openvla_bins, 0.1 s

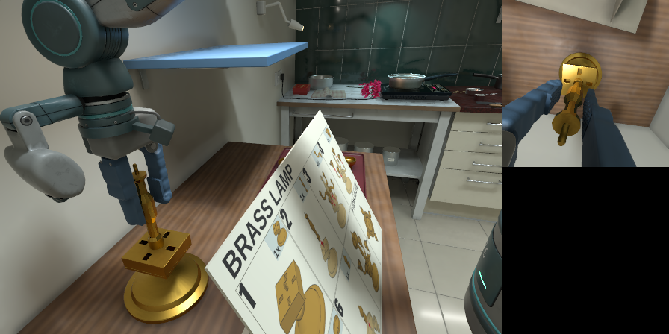R -170 70 404, 6 89 45, -45 43 -78, 39. Base. Camera 412, -5 -89 -45

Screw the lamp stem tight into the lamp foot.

131 127 128 126 90 109 111 128 128 128
